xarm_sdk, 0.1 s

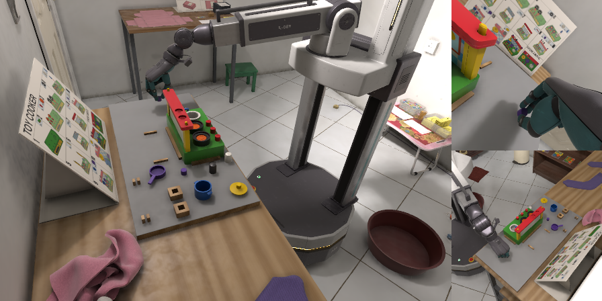R 645 -267 914, 0 -1 -100, 98 -20 0, 10, tips 15 34 122, 24 60 122, 6 59 123, -8 28 65, -17 31 57. Base. Camera 1080 712 1473, -49 -62 -61, -81 59 4
arm.set_servo_cartesian([645.0, -266.9, 913.6, 179.9, 0.3, 78.5])
arm.set_gripper_position(91)
arm.move_thumb(15.0, 34.3, 121.7)
arm.move_index(23.7, 59.7, 122.3)
arm.move_middle(5.8, 58.7, 123.1)
arm.move_ring(-7.8, 28.1, 65.2)
arm.move_little(-17.0, 31.0, 57.1)
base.move(0.0, 0.0, 0.0)

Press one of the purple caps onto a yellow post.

arm.set_servo_cartesian([650.9, -232.2, 966.8, 179.8, 0.3, 80.0])
arm.set_gripper_position(0)
arm.move_thumb(17.0, 51.3, 114.7)
arm.move_index(22.7, 52.7, 120.3)
arm.move_middle(5.8, 48.7, 118.1)
arm.move_ring(-7.8, 29.1, 63.2)
arm.move_little(-16.7, 31.2, 57.5)
